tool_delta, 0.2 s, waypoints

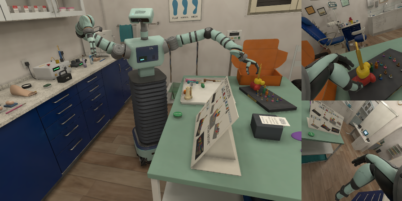R -368 204 1164, 0 100 0, 25 0 -97, 81, tips 13 -10 103, 18 89 104, 3 90 105. L 704 454 1277, 0 88 -48, -100 0 1, 49, tips 12 -8 105, 18 -70 105, 3 -70 105. Base. Camera 600, -3 44 90, 100 8 0

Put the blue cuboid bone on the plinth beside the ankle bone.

R500500500500500500500t500500500 L497548497495489509501t500500500i500500500 B500500500
